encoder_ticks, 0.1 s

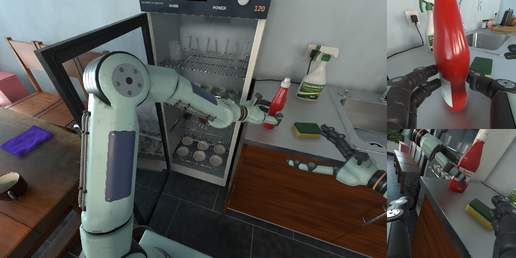R joints 26 9 0 129 67 65 -94, 571 -230 442, 65 72 -23, 75 -57 34, 152, tips 0 -92 177, 15 90 178, -15 90 178. L joints -16 31 4 110 129 29 -85, 709 -97 465, 66 -70 -27, -73 -69 0, 43, tips 0 33 176, 15 -34 178, -15 -32 178. Torso joints 326. Camera 49 28 898, 70 25 -68, 33 -94 0
2346,2145,2050,3514,2811,2793,978,152,0,-92,177,15,90,178,-15,90,178,1862,2399,2092,3300,3521,2383,1077,43,0,33,176,15,-34,178,-15,-32,178,326

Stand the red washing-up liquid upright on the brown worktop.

2346,2146,2050,3514,2811,2793,978,152,0,-92,177,15,90,178,-15,90,178,1866,2398,2096,3298,3515,2370,1090,30,0,32,176,15,-33,178,-15,-31,178,326
